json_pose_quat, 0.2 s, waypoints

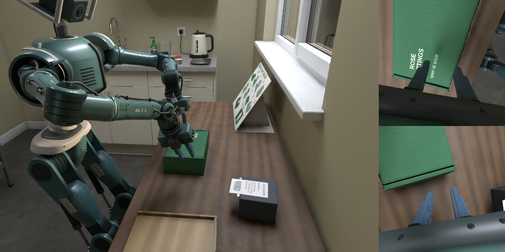R 497 -162 116, 31 31 -90, 95 -9 29, 32. L 436 49 126, 12 -3 -99, -99 1 -12, 45. Base. Camera 619 -1022 618, -11 90 -41, 99 12 -2
{"right": {"position": [0.497, -0.162, 0.116], "rotation": [0.005, -0.705, -0.673, -0.223], "gripper": 0.032}, "left": {"position": [0.436, 0.049, 0.126], "rotation": [0.031, -0.700, 0.711, -0.054], "gripper": 0.045}, "base": [0.000, 0.000, 0.000]}

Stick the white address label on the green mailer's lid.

{"right": {"position": [0.519, -0.175, 0.117], "rotation": [-0.068, -0.703, -0.664, -0.245]}, "left": {"position": [0.453, 0.068, 0.134], "rotation": [0.003, -0.698, 0.714, -0.051], "gripper": 0.005}}
